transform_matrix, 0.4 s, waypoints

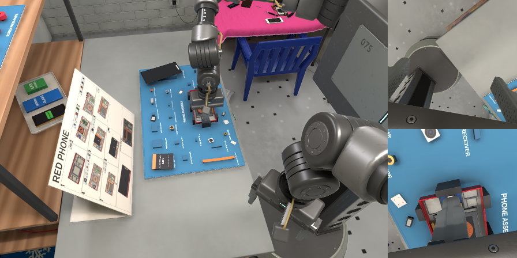R 429 -270 44, 1 0 -100, 100 -7 1, 0. L 399 190 245, 0 0 -100, 59 -81 0, 110. Base. Camera 623 349 836, -14 -58 -80, -97 23 0
right matrix: 0.074 0.997 0.008 0.429 0.997 -0.074 0.004 -0.270 0.004 0.008 -1.000 0.044; gripper: 0.000
left matrix: 0.810 0.587 0.004 0.399 0.587 -0.810 0.002 0.190 0.004 0.001 -1.000 0.245; gripper: 0.110
base: 0.000 0.000 0.000

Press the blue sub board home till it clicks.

right matrix: 0.189 0.982 0.000 0.437 0.982 -0.189 0.002 -0.284 0.002 -0.001 -1.000 0.057; gripper: 0.020
left matrix: 0.818 0.576 -0.002 0.401 0.576 -0.818 -0.003 0.189 -0.003 0.002 -1.000 0.245
